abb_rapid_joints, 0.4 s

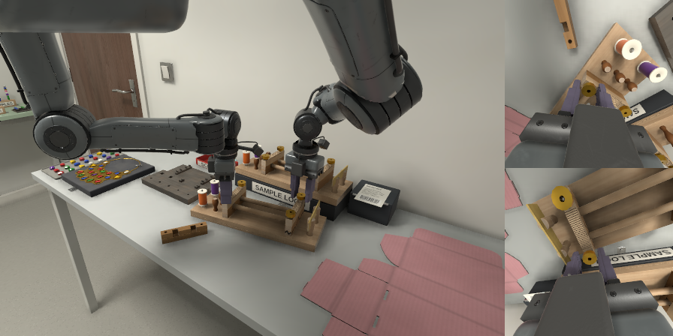R joints 43 12 -58 58 -74 -47 -66, 491 -94 92, 0 0 -100, -2 100 0, 33. L joints 0 2 -40 92 53 -92 114, 359 73 92, 0 0 -100, 80 60 0, 33. Torso joints 620. Base. Camera -168 -400 503, 73 53 -42, 59 -81 1
T_ROB_R: MoveAbsJ [43.1,12.3,-57.9,58.0,-74.5,-46.9,-65.8], vmax, fine, tool0;
T_ROB_R: g_MoveTo 33.0;
T_ROB_L: MoveAbsJ [0.4,2.1,-40.3,92.1,53.0,-92.3,114.4], vmax, fine, tool0;
T_ROB_L: g_MoveTo 32.6;
Set_torso [619.8];
Set_base [0.0,0.0,0.0];

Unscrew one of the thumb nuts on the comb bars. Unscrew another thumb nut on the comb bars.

T_ROB_R: MoveAbsJ [36.9,9.4,-43.7,57.5,-75.3,-58.3,-23.0], vmax, fine, tool0;
T_ROB_L: MoveAbsJ [-2.7,3.0,-35.3,95.4,29.4,-91.6,81.9], vmax, fine, tool0;
Set_base [-0.1,-0.2,0.0];
